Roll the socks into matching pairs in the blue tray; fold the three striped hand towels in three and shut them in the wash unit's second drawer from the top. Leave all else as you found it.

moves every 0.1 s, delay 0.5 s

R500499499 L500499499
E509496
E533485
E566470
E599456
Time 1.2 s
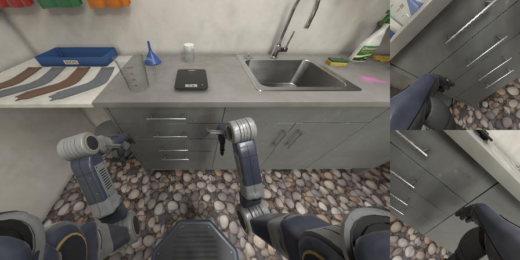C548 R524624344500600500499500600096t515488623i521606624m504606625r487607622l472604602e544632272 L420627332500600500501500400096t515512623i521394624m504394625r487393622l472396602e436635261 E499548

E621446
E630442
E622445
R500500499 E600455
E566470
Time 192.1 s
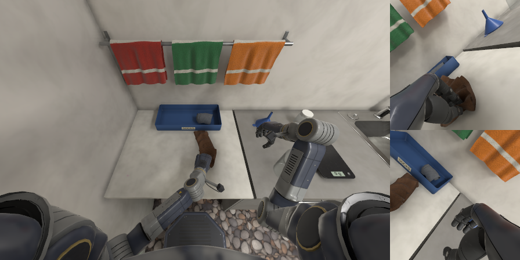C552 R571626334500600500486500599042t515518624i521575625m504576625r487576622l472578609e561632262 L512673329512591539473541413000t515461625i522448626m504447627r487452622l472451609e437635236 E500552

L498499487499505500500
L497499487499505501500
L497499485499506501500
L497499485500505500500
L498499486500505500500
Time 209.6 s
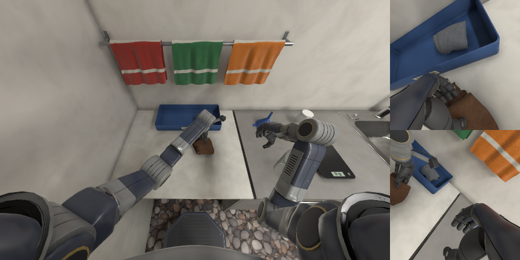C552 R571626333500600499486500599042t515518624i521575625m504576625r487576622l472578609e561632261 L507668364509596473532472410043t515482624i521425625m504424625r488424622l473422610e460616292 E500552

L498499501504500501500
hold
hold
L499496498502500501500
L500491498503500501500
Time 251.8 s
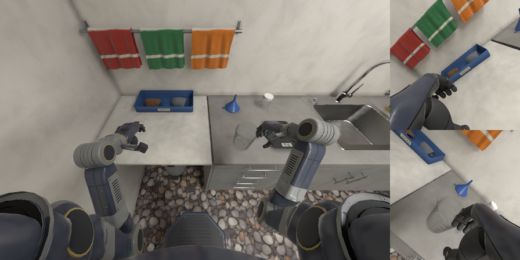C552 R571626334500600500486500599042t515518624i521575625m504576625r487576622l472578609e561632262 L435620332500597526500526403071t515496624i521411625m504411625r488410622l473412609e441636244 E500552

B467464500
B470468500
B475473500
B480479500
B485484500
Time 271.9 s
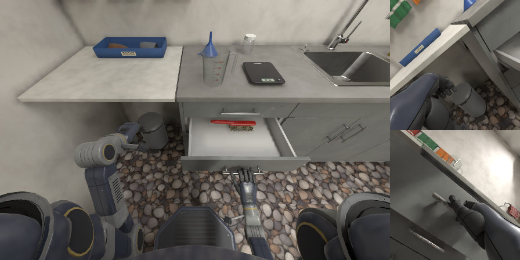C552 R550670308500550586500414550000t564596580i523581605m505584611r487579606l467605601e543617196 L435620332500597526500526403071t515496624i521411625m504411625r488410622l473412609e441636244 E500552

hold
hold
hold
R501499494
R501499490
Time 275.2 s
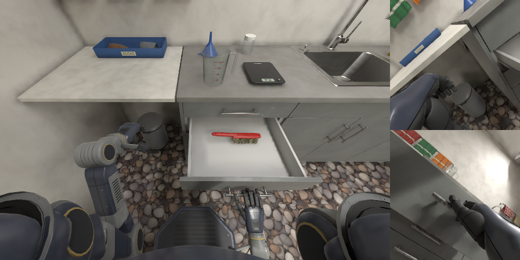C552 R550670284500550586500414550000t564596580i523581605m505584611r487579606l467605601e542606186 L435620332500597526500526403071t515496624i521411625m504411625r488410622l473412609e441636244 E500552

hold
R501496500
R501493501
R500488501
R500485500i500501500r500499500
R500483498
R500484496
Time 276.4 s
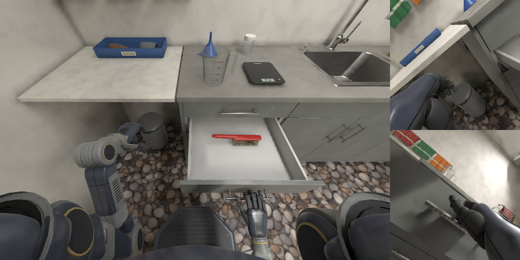C552 R551664281500550587500413550000t564596580i523580605m505584611r487578606l467605601e541601182 L435620332500597526500526403071t515496624i521411625m504411625r488410622l473412609e441636245 E500552

R501497491
hold
hold
hold
hold
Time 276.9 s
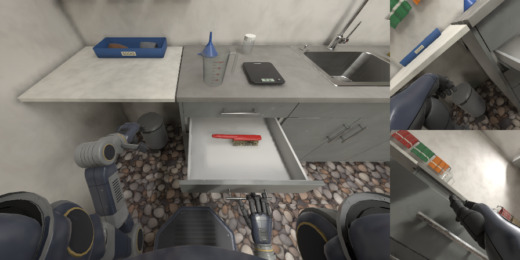C552 R550658277500550587500413550000t564596580i523580605m505584611r487578606l467605601e541594179 L435620332500597526500526403071t515496624i521411625m504411625r488410622l473412609e441636245 E500552

hold
R500501500
hold
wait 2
R500499500 L500499499
R500496500e500496500 L500496499e500496500
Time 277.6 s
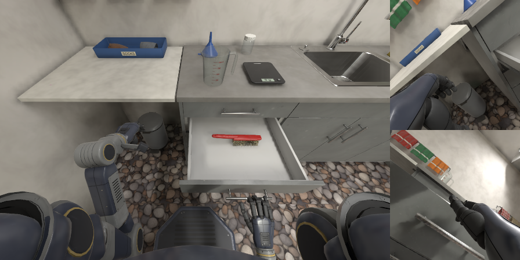C552 R551657275500550587500413550000t564596580i523580605m505584611r487578606l467605601e541593178 L435620332500597526500526403071t515496624i521411625m504411625r488410622l473412609e441636245 E500552

R500491500e500492500 L500491500e500491500
R500487499e500487500 L500487500e501487500
R500484499e500484500 L500484500e501483499
R500480500e500480500 L501480500e499480500
R500476500e500477499 L500476500e498479503
R500474500e500476498 L500474499e497479506
R500477500e500478499 L500476500e498480503
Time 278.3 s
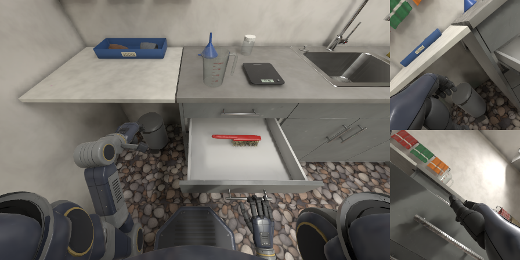C552 R551657275500549587500413549000t564596580i523580605m505584611r487578606l467605601e541593178 L435620332500597526500526403071t515496624i521411625m504411625r488410622l473412609e441636245 E500552

R500479500e500479500 L500478500e499479502
R500479500e500480500 L500479500e500479500
R500479499e500479500 L501479499e500479500
R500480499e500481500 L500481499e501480498
R500480500e500480500 L500480500e500480500
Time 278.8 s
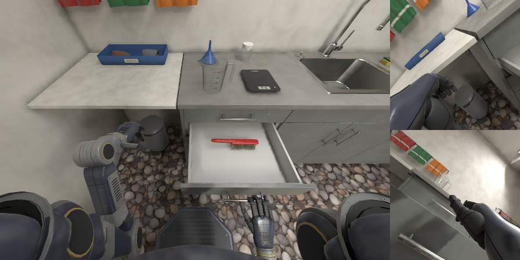C552 R551656275500550587500413550000t564596580i523580605m505584611r487578606l467605601e540590177 L435618332500597526501526403071t515496624i521411625m504411625r488410622l473412609e440635247 E500552

R500480500e500481501 L500480500e500480500
R500481500e500481501 L500481500e501480499
R500480500e500480500 L500480500e500480500
R500480500e500480500 L500479500e500480500
R500479500e500479500 L500478499e500479500
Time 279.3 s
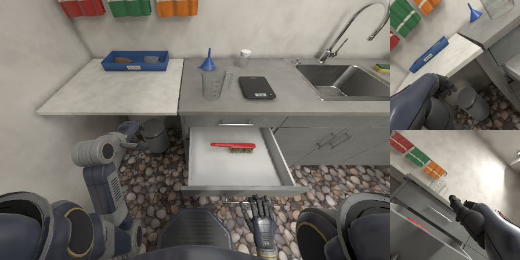C552 R551656275500550587500413550000t564596580i523580605m505584611r487578606l467605601e540590177 L435619332500597526500526403071t515496624i521411625m504411625r488410622l473412609e440635247 E500552

R500479500e500480500 L501480499e501479499
R500479499e500479500 L500479500e500480500
R500480499e500480500 L500480500e500480499
R500480500e500480500 L500480500e500480499
R500480500e500481500 L500480499e500480500
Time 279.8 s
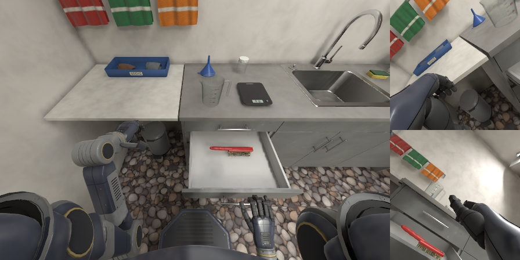C552 R550656275500550587500413550000t564596580i523580605m505584611r487578606l467605601e540591177 L435618332500597526500526403071t515496624i521411625m504411625r488410622l473412609e440635247 E500552

R500480500e500480500 L500479499e500480500
R500480500e500480500 L500480500e501480499
R501480500e500480500 L500480500e500480499
R501480499e500480500 L501480500e500480499
R500480499e500480500 L500479500e501479500
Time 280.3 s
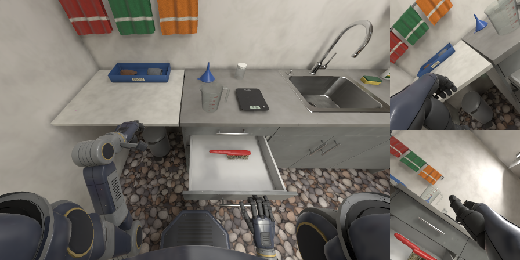C552 R550656275500550587500413550000t564596580i523580605m505584611r487578606l467605601e540591177 L435619332500597526500526403071t515496624i521411625m504411625r488410622l473412609e440635247 E500552

R500479500e500479500 L500479499e500479500
R500479500e500480500 L500480499e500480499
R500482499e500482501 L500483500e502480497
R500487499e500486502 L501487500e504481493
R500492500e500491502 L500491500e503487495
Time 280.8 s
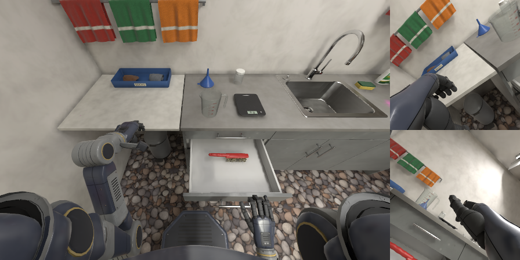C552 R551656275500550587500413550000t564596580i523580605m505584611r487578606l467605601e540591177 L435619332500597526500526403071t515496624i521411625m504411625r488410622l473412609e440635247 E500552

R500496500 L500495499e501494499
hold
L500499500
hold
hold
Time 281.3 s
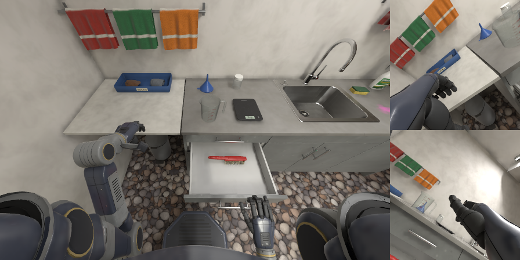C552 R551657275500549587500413549000t564596580i523580605m505584611r487578606l467605601e540593178 L435620332500597526500526403071t515496624i521411625m504411625r488410622l473412609e441636245 E500552

hold
Rt504495503i499501503
Rt512472518i499508513m500504504r500502503
Rt502441536i499521517m500508508r500510510l501500500
Rt470417540i499522513m500514511r501520514l503499501
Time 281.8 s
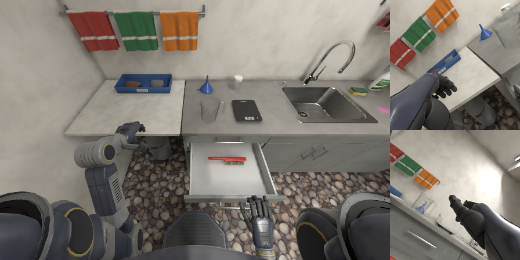C552 R550657275500550587500413550000t564596580i523580605m505584611r487578606l467605601e540593178 L435620332500597526500526403071t515496624i521411625m504411625r488410622l473412609e441636245 E500552

Rt446425527i499515505m499514509r501524511l505498502
Rt449449508i499504501r501514505l504499501
Rt474474498m500506502l502500500
Rt491488497m500504501r500503501
Rt496496498
Rt496500500i500499501m500499500r499500500l500501499
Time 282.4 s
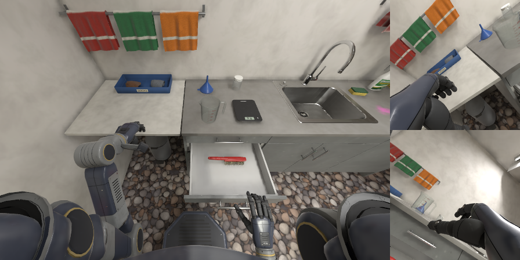C552 R550657275500550587500413550060t557526622i522604624m505597622r487595619l469605602e540593178 L435620332500597526500526403071t515496624i521411625m504411625r488410622l473412609e441636245 E500552

R499496504501500500500r500498500
R496491511502499500500
R493484519504498500500
R491478526506498500500
R489475532506498501500
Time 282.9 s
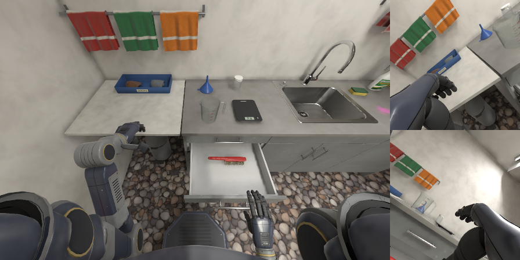C552 R551657275500550587500413550096t517489623i521606624m504606625r488607622l472601604e540593178 L435620332500597526500526403071t515496624i521411625m504411625r488410622l473412609e441636245 E500552

R488473535507498501500
R488472537508498500500
R488473537508498500500
R488473538507497501500
R488474538507497501500
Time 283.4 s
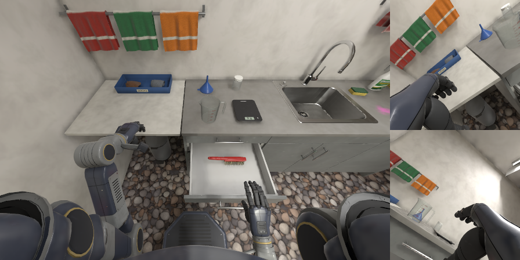C552 R547649285497543590499410543096t515489623i521603625m504604625r488605622l473600605e540595179 L435620332500597526500526403071t515496624i521411625m504411625r488410622l473412609e441636245 E500552

R488475538508497500500
R489476539508498500500
R489477539508498501500
R489478539508497501500
R489479540509497501500
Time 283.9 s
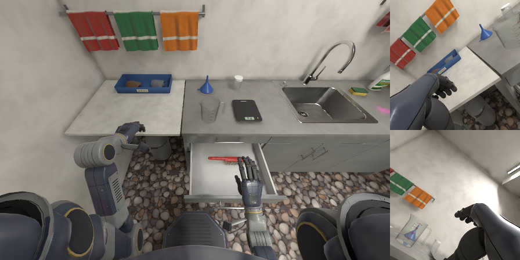C552 R540634306493531595498405531096t515489623i521603625m504604625r488605622l473600605e541604184 L435620332500597526500526403071t515496624i521411625m504411625r488410622l473412609e441636245 E500552

R489479541509497502500
R490480541509497502500
R489480541509496502500
R489481541509496502500
R490481542510497502500
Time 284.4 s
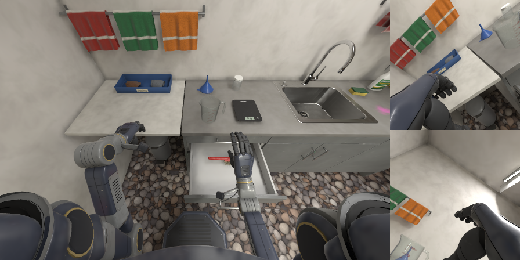C552 R534621328488516598498401516096t515489623i521603625m504604625r488605622l473600605e544620199 L435620332500597526500526403071t515496624i521411625m504411625r488410622l473412609e441636244 E500552

R490482542510497501500
R490482543509497501500
R490483541508497502500
R491485537508497502500
R493489530506498501500
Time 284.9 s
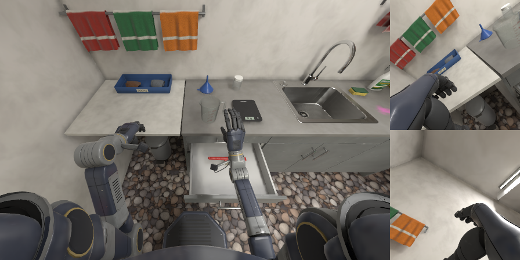C552 R527609352481498598502400498096t515489623i521603625m504604625r488605622l473600605e546633224 L435620332500597526500526403071t515496624i521411625m504411625r488410622l473412609e441636244 E500552

R495492522504498501500
R497495513503499500500
hold
R500499499
hold
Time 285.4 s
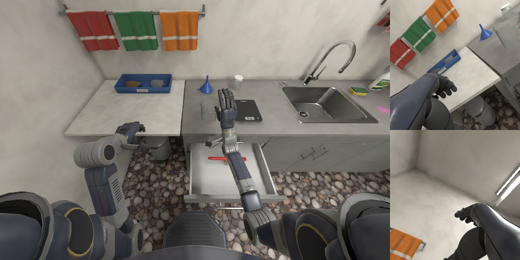C552 R521600376476480595505402481096t515489623i521603625m504604625r488605622l473600605e549634259 L435620332500597526500526403071t515496624i521411625m504411625r488410622l473412609e441636244 E500552

hold
hold
hold
R501499498
hold
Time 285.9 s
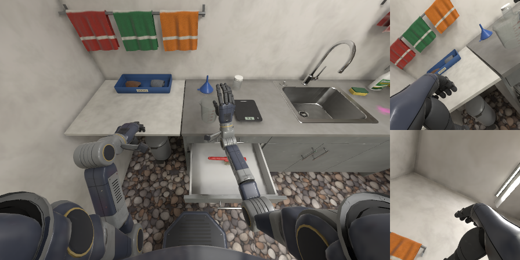C552 R520598379475477594506403478096t515489623i521603625m504604625r488605622l473600605e549633264 L435620332500597526500526403071t515496624i521411625m504411625r488410622l473412609e441636244 E500552

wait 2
L502498503504500500500t500508500i500491500m500491500r500491500l499491496
L505496507507500500500t500513500i500487500m500485500r500488500l499485494
L508495511511500500500t500512499
L509494515514500500500t500507499r500493500
L510493517517500500500i500498499
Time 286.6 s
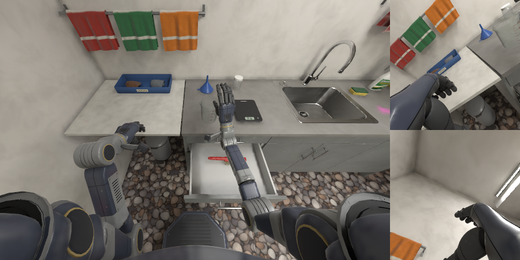C552 R521598379475478594506403478096t515489623i521603625m504604625r488605622l473600605e549633263 L435620332500597526500526403071t515496624i521411625m504411625r488410622l473412609e441636244 E500552

L512492518518501500500
L512492518519501500500
L512492518519500500500
L512493517518500500500
L513493517518500500500
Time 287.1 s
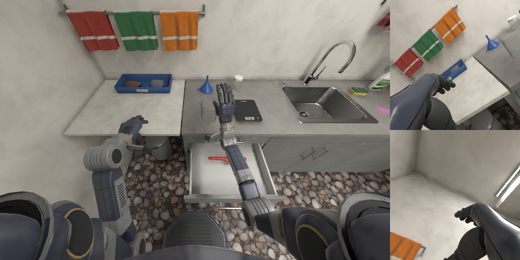C552 R521598379475478594506403478096t515489623i521603625m504604625r488605622l473600605e549633263 L439617340500589546500546411096t515511623i521398625m504396625r487396622l472399604e445635236 E500552

L513493517519500500500
L513492517519500500500
L513492516519500499500
L513492516519501499500
L513493516518503499500
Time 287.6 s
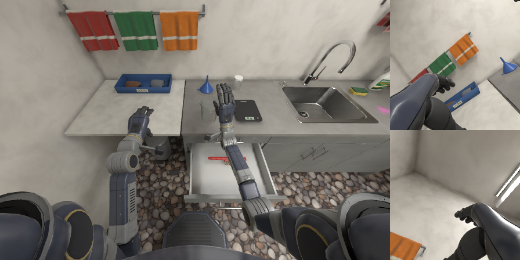C552 R521598379475478594506403478096t515489623i521603625m504604625r488605622l473600605e549633263 L445613350500571571499571429096t515511623i521396624m504396625r487395622l472399604e448634229 E500552

L513493516517504499500
L512493516517505498500
L512492516517506497500
L514492516517507497500
L514493515517506498500
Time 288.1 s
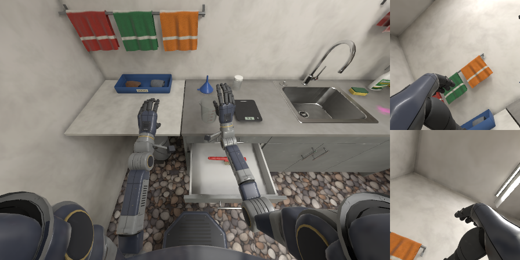C552 R521598379475478594506403478096t515489623i521603625m504604625r488605622l473600605e549633263 L452608361502542591499591458096t515511623i521396624m504396625r487395622l472399604e447634229 E500552

L515493515517506498500
L514493515517506498500
L513493513515506498500
L512494511513505498500
L510495508511504498500
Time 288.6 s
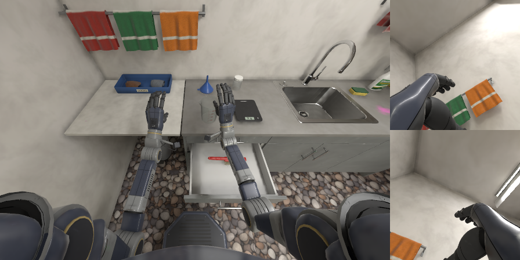C552 R521598379475478594506403478096t515489623i521603625m504604625r488605622l473600605e549633263 L460604370513511598501599489096t515511623i521396624m504396625r487395622l472399604e442636241 E500552

L506496506508503499500
L503497502
L501498500
hold
hold
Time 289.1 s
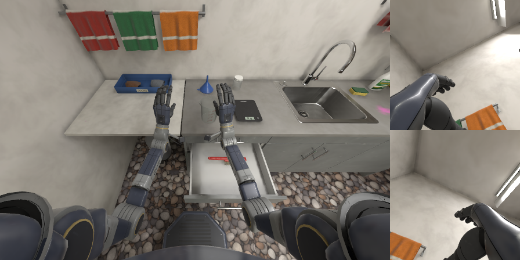C552 R521598379475478594506403478096t515489623i521603625m504604625r488605622l473600605e549633263 L468599378523483596505598517096t515511623i521396624m504396625r487395622l472399604e438634258 E500552

hold
B502506500
B504518500
B507530500
R492499500 B510541500
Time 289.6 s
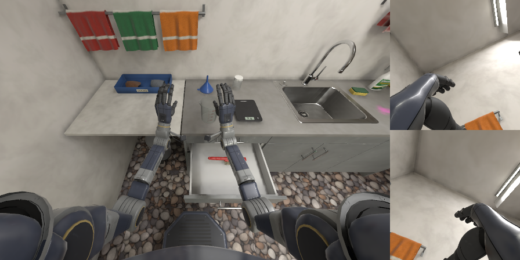C552 R521598379475478594506403478096t515489623i521603625m504604625r488605622l473600605e549633263 L469598379525478594506597522096t515511623i521396624m504396625r487395622l472399604e438633264 E500552

B512550501
B513556501
B514559500
B514561500
B514559500
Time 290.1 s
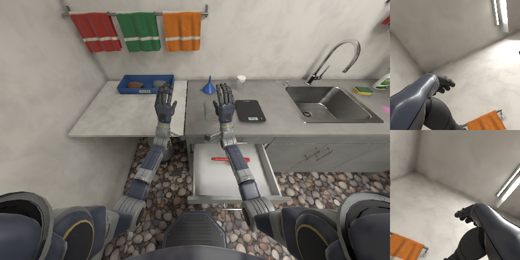C552 R519598379475477594506403478096t515489623i521603625m504604625r488605622l473600605e549633263 L468598380525478594505598521096t515511623i521396624m504396625r487395622l472399604e438633264 E500552

B513555500
B512548501
B509539501
B507528500
B504516500
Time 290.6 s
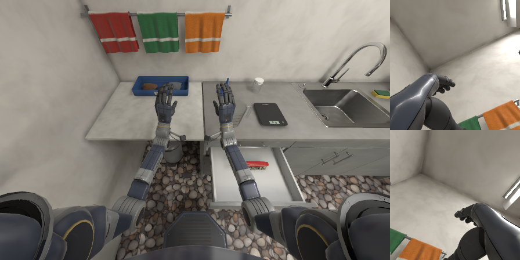C552 R520598379475478594506403478096t515489623i521603625m504604625r488605622l473600605e552633262 L469598379525478594506598521096t515511623i521396624m504396625r487395622l472399604e441633263 E500552

B502506500
L504499498 B506503500
B514505500
B522509500
B530513500
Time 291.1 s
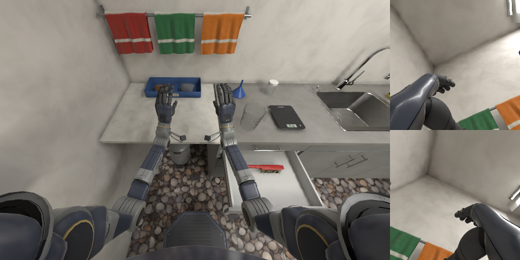C552 R521598379475478594505403478096t515489623i521603625m504604625r488605622l473600605e551633262 L470598379525478594506598521096t515511623i521396624m504396625r487395622l472399604e440633263 E500552

B537516500
B543518500
B547520500
B551521500
B554522500
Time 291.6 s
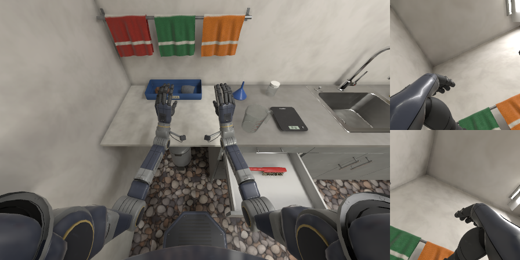C552 R520598380475477594506403478096t515489623i521603625m504604625r488605622l473600605e549633263 L469598380525478594505598522096t515511623i521396624m504396625r487395622l472399604e437633264 E500552

B555523500
B555523500
B554522500
B552522500
B548520500
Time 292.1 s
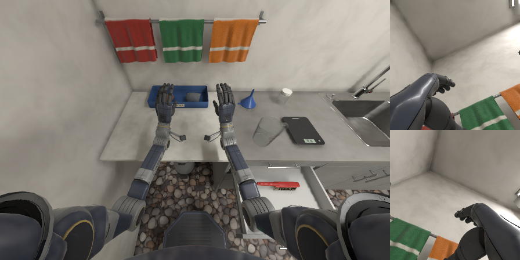C552 R520598379475477594506403478096t515489623i521603625m504604625r488605622l473600605e550633261 L469598380525478594506598521096t515511623i521396624m504396625r487395622l472399604e439633261 E500552

B543518500
B537516500
B531513500
B524510500
B516506501
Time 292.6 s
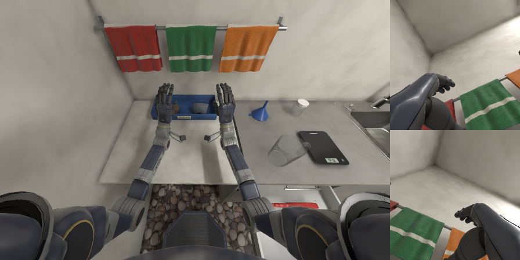C553 R520598379475478594506403478096t515489623i521603625m504604625r488605622l473600605e550633260 L469598379525478594506598521096t515511623i521396624m504396625r487395622l472399604e439633260 E500552

B507503500
hold
hold
hold
hold
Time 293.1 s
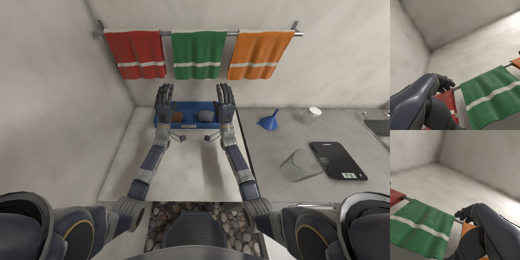C553 R521598378475478594505403478096t515489623i521603625m504604625r488605622l473600605e550633262 L469599379525478594506598521096t515511623i521396624m504396625r487395622l472399604e438633262 E500552

hold
hold
hold
hold
hold
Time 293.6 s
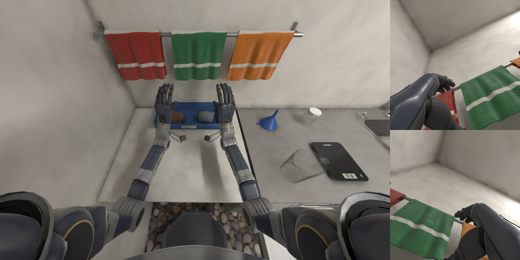C552 R520598379475477594506403478096t515489623i521603625m504604625r488605622l473600605e549634264 L469598379525478594506597522096t515511623i521396624m504396625r487395622l472399604e437633264 E500552

hold
B505500500
B515500500
B525500500
B526500500
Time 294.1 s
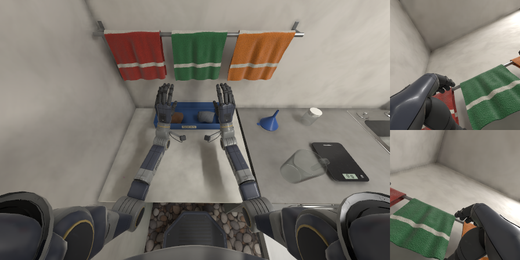C552 R520598379475477594506403478096t515489623i521603625m504604625r488605622l473600605e549633263 L469598379525478594506598521096t515511623i521396624m504396625r487395622l472399604e438633264 E500552

B518500500
hold
hold
hold
hold
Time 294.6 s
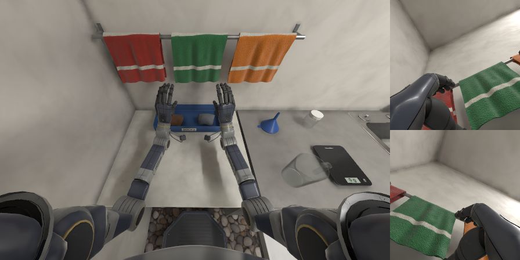C552 R520598380475477594506403478096t515489623i521603625m504604625r488605622l473600605e549633263 L469598380525478594506597522096t515511623i521396624m504396625r487395622l472399604e438633264 E500552

hold
hold
hold
hold
hold
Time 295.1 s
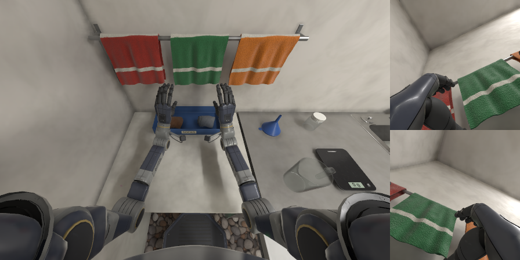C552 R520598379475477594506403478096t515489623i521603625m504604625r488605622l473600605e549634265 L469598379525477594506597522096t515511623i521396624m504396625r487395622l472399604e438633265 E500552

hold
R501496504501500500500 L501497504501500500500
R503492509503500501500 L503494511503500499500
R504488513505500502500 L505490516505500498500
R504486515505500502500 L506489518506500498500
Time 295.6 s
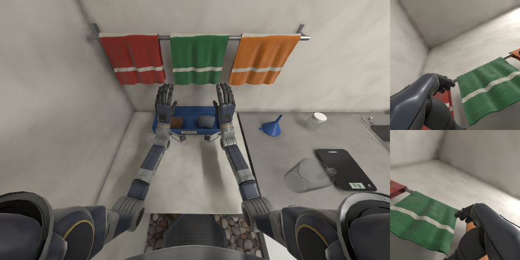C552 R520598379475478594506403478096t515489623i521603625m504604625r488605622l473600605e549633263 L469598379525478594506598521096t515511623i521396624m504396625r487395622l472399604e438633263 E500552

R503485515506500501500 L505488518506500499500
R503487514506500501500 L504489517506500499500
R501490514 L503490516
R499492514501500501500 L503492515
R498493513 L502493513
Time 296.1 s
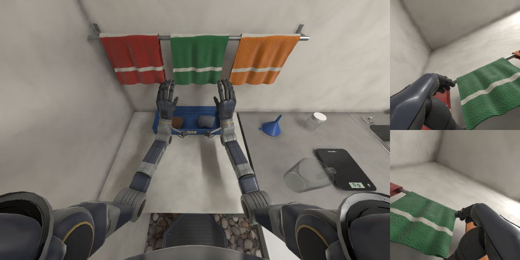C552 R522593384475471593508404472096t515489623i521603625m504604625r488605622l473600605e549631271 L471595385525471593508596528096t515511623i521396624m504396625r487395622l472399604e438630273 E500552

R497494512 L502494511
R498494510 L501494509
R499494508 L501494507
R499494506 L501495506500500500500
R499495505 L501494505
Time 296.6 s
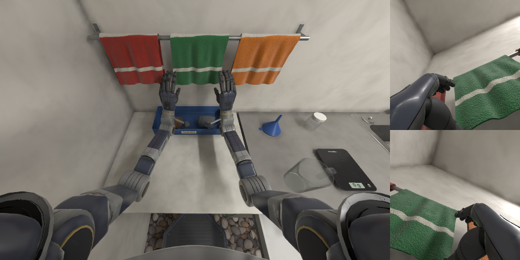C552 R522589392476466591509406467096t515489623i521603625m504604625r488605622l473600605e548627280 L473590394524466591509594533096t515511623i521396624m504396625r487395622l472399604e440625284 E500552

R499495504 L500495504
R499495502 L500495503
R499496501 L501497501
L501498499
L500498499
